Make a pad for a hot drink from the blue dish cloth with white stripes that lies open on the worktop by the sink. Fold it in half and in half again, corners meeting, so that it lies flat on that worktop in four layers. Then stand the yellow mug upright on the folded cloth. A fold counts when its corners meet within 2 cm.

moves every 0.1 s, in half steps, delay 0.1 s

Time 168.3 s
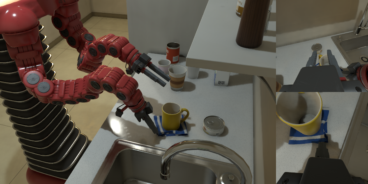C536 R511696442544590498497500400000e445655470 L523648461577544454448501414031e439651514

R508504502e510510494 L498498504
R509498500
R509498500
R509498500
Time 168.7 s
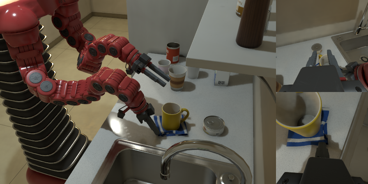C536 R512697442544590498497500400000e446657469 L523648461577544454448501414031e439651514

R508498502
R504500500
R501502503
hold
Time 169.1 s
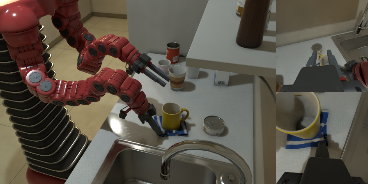C536 R514697441544590498497500400000e447657468 L523648462577544454448501414031e439651514

R498502504
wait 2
R498498504
R498494504
R498488504
R498482504
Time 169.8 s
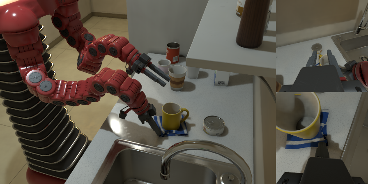C536 R514697441544590498497500400000e447657468 L523648461577544454448501414031e439651514

R498474504
R499468502500500500510
R500466496500500500509
R503466490500500500514
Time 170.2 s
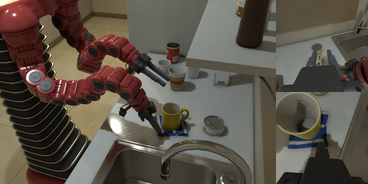C536 R514694442544590498497500400000e447654467 L523648461577544454448501414031e439651514

R503468486
R502470487e494470462
R502478492500500500500
hold
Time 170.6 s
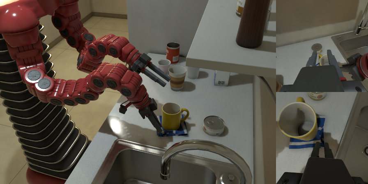C536 R514689439544590498497500400014e447650462 L523648461577544454448501414031e439651514

hold
R498498504
hold
hold
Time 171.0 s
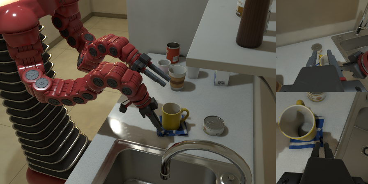C536 R515688439544590498497500400014e446648460 L523648462577544454448501414031e439651514

hold
hold
R497494496500494500500
R495492491500486500504e488484461
R494488481501476498500e478474436
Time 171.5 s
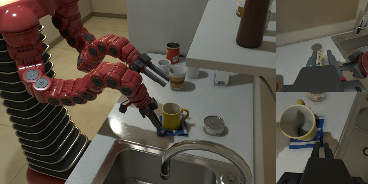C536 R515687438544590499498500400014e446648460 L523648462577544454448501414031e439651514

R492486476501468498507e471462422
R489484472501462498500e470452416
R489482472501460498500e475444419
R488482470502460496500e478440422
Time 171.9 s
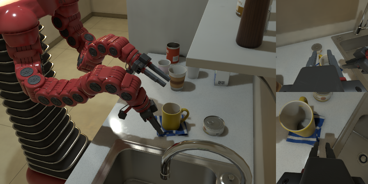C536 R514686434543590508518500402021e442642448 L523648461577544454448501414031e439651514

R488480470502460496505e488438434 Le503500504
R488478465502460496500e499440444 Le504500502
R488480470501460498503e510444456
R490480471501462498500
